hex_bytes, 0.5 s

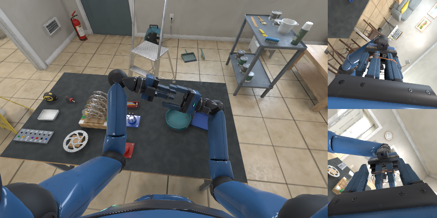R 19 442 390, -94 -34 3, 32 -85 41, 70. L 33 458 414, 94 34 -3, 33 -85 42, 16. Base. Camera 1642, 0 81 59, 100 0 0

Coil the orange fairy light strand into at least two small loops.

6F07FD824800800800422800800800800800800D39800800800
